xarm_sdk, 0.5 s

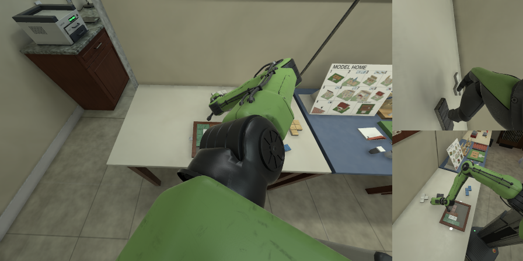R 252 -654 53, -32 -59 -74, 84 -53 6, 32, tips 15 14 124, 15 79 126, 6 44 74, -10 41 66. Base. Head -59 58. Camera 86 -60 683, 27 -46 -85, -86 -51 0
arm.set_servo_cartesian([251.6, -654.3, 53.3, 175.2, 42.1, 54.4])
arm.set_gripper_position(288)
arm.move_thumb(14.7, 14.0, 124.2)
arm.move_index(15.4, 79.1, 125.6)
arm.move_middle(5.8, 43.8, 73.9)
arm.move_ring(-9.9, 40.6, 66.3)
base.move(0.0, 0.0, 0.0)
head.move(-59.5, 57.8)

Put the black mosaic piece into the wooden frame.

arm.set_servo_cartesian([252.2, -654.3, 53.2, 175.1, 42.2, 54.3])
arm.set_gripper_position(290)
arm.move_thumb(14.8, 14.2, 124.3)
arm.move_index(15.4, 79.3, 125.6)
arm.move_middle(5.8, 43.8, 74.0)
base.move(68.5, -6.1, -10.4)
